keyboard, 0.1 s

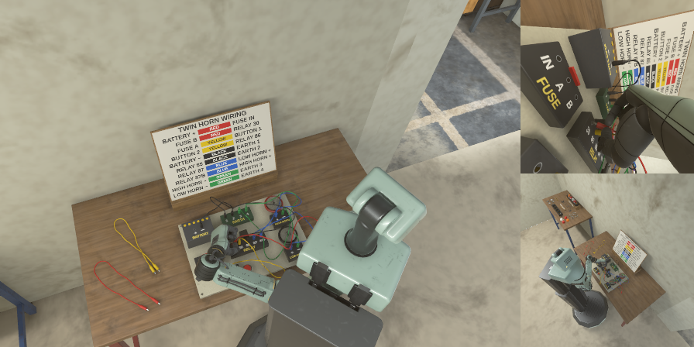R -49 1505 696, 63 72 29, -36 -5 93, 0, tips 23 42 129, 25 65 132, 8 54 76, -13 52 67. Base. Camera 1574, 2 83 56, 100 -3 0

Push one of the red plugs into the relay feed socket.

> f1 w1
